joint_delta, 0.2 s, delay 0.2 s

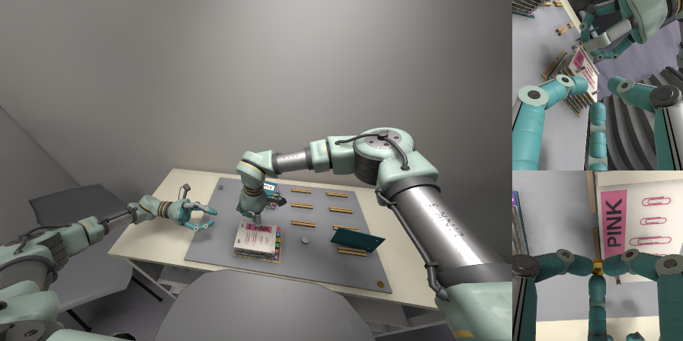R joints 94 0 -111 90 -109 82 99, 450 72 94, 0 0 -100, -82 57 0, 11, tips 0 -14 132, 12 7 133, -12 6 133. L joints 37 58 -65 78 -39 86 -142, 427 221 109, 0 -100 0, 0 0 100, 25, tips 0 21 147, 18 -10 146, -18 -10 146. Torso joints 367. Base. Camera 109 15 629, 74 11 -67, 15 -99 0

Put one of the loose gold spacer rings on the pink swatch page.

R504449512492506509489489t500504498i495497497m505498497 L500500500501500498502500t500500500i500500500m500500500 B500500500
